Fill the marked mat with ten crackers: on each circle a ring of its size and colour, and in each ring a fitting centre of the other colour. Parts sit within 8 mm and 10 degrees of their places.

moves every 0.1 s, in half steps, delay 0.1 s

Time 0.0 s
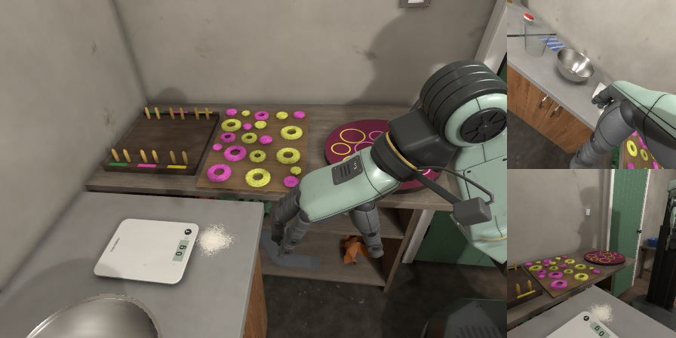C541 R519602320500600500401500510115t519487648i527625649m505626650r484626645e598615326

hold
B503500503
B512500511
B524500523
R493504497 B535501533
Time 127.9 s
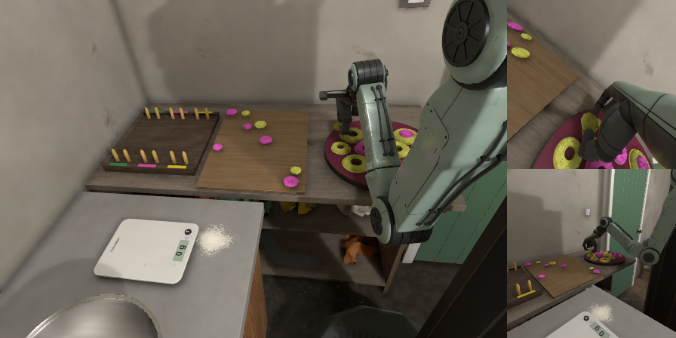C541 R560644456499600501510499600022t522528629i523584630m509554576r486551567e564631352

R565514440
R551522454
R534524471
R515520487
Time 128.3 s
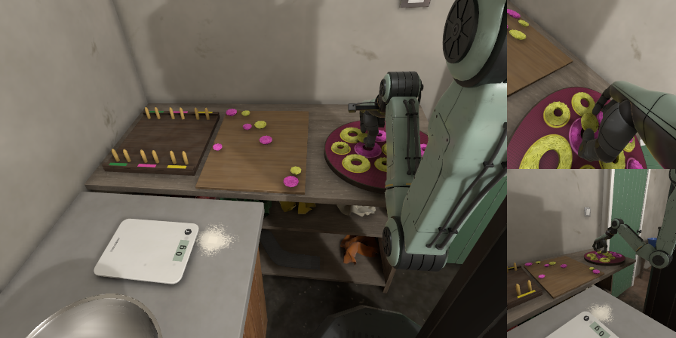C541 R574647443499600501510499600022t522528629i523584630m509554576r486551567e565633339

R505512497
hold
hold
hold
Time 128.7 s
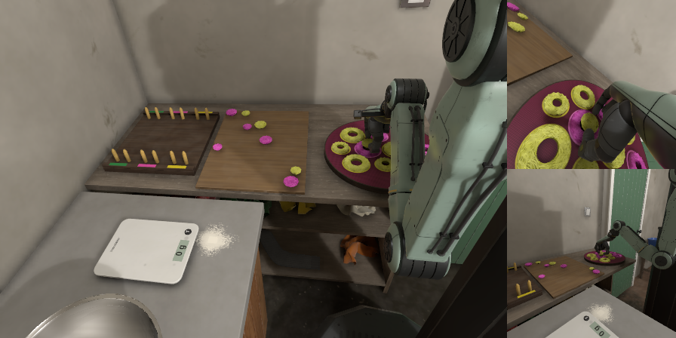C541 R576649442500600500510500600022t522528629i523584630m509554576r486551567e565633336

R500506500
R498512501499500498500
R497514500
R499510498
R502506499
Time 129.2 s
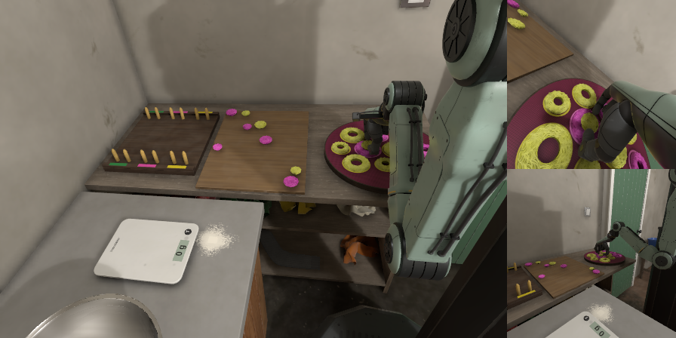C541 R576652442501600499510500600022t522528629i523584630m509554576r486551567e565633336

R500504500
hold
hold
R500500500
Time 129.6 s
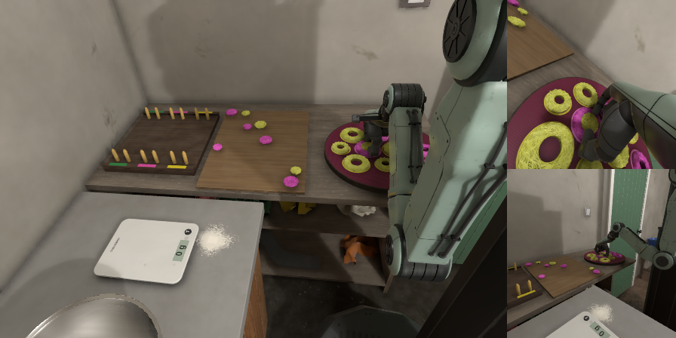C541 R576653442501600500510500600022t522528629i523584630m509554576r486551567e565633335

hold
Rt500503499i500497499
Rt500501500i500499500
Rt500499500i500501500
hold
Rt500498500i500502500
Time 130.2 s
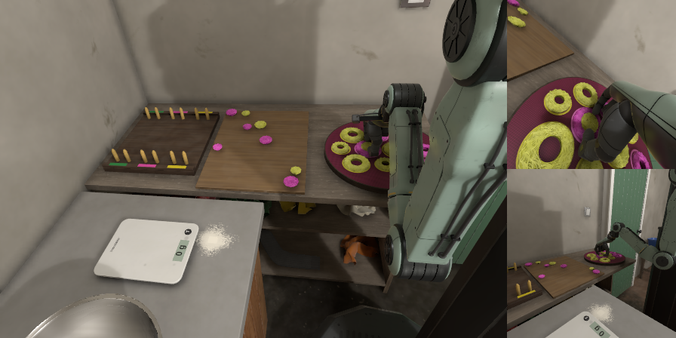C541 R576653442501600500510500600023t522527629i523584630m509554576r486551567e565633335

hold
Rt499496500i499505500m500499506r500498505
Rm500498509r501499506
Rm500498509r500500508
Rm499500507r500499507
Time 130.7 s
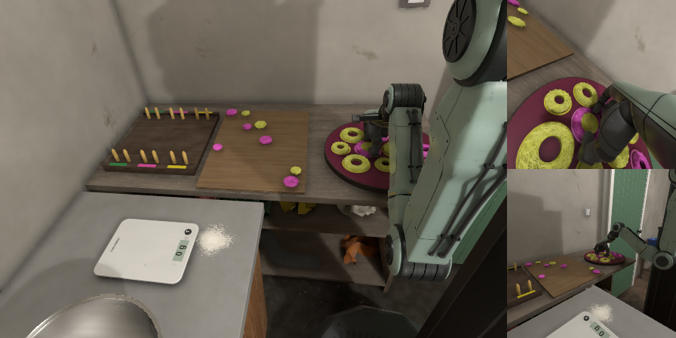C541 R576653442501600500510500600029t522523629i522589631m509553583r486550572e565633335

R500498500m499500505
R500488500r501498504
R498476501
R482468505
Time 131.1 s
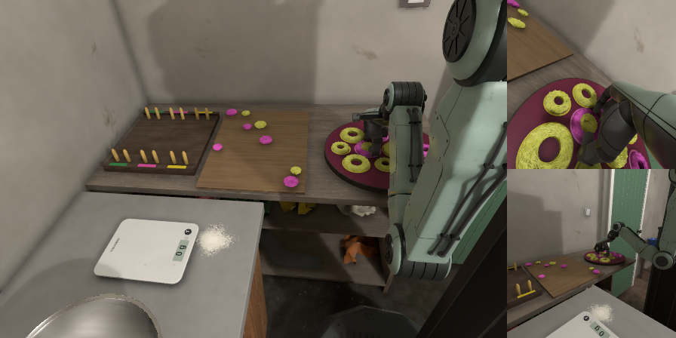C541 R576651442501600500510500600029t521523629i522590631m508552589r487548579e565633336

R459466512
R431472520
R408484526
R400492529
